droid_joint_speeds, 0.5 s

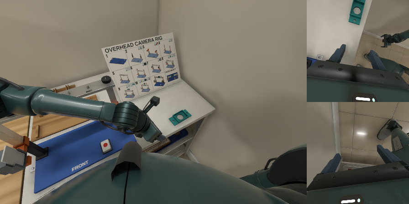R joints 17 39 -108 55 -158 15 -138, 137 -355 430, 0 -1 -100, -66 75 -1, 110. L joints 82 20 -107 119 -127 54 47, 349 -61 872, 21 -44 -87, -90 -45 1, 72. Torso joints 401. Base. Head -9 49. Camera 107 -12 1326, 65 -10 -75, -15 -99 0

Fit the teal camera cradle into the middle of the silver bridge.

[0.00, 0.00, 0.00, 0.00, 0.00, 0.00, 0.00, 0.00, -0.01, -0.61, 0.08, -1.03, 0.50, -0.20, -0.58, 0.35, 0.000, 0.000, 0.000, 0.000, 0.00, 0.00]
